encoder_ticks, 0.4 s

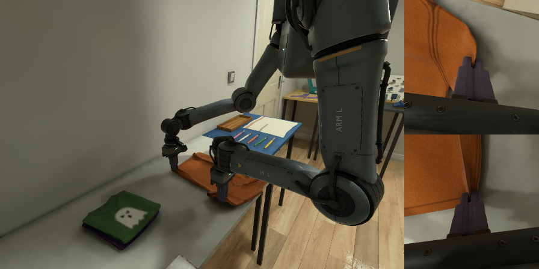R joints 24 0 -20 56 -37 -76 75, 510 -97 868, 0 1 -100, 34 94 0, 2. L joints -16 13 -33 107 -31 -86 46, 240 76 887, 0 0 -100, 34 94 0, 4. Torso joints 715. Base. Camera 144 657 1393, 26 -88 -40, -96 -27 -3
2324,2048,1818,2684,1624,1184,2898,2,1870,2197,1677,3264,1695,1071,2572,4,715,0,0,2048

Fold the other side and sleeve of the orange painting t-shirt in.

2311,2047,1843,2719,1602,1154,2902,0,1851,2169,1687,3314,1691,1012,2559,0,715,0,0,2048
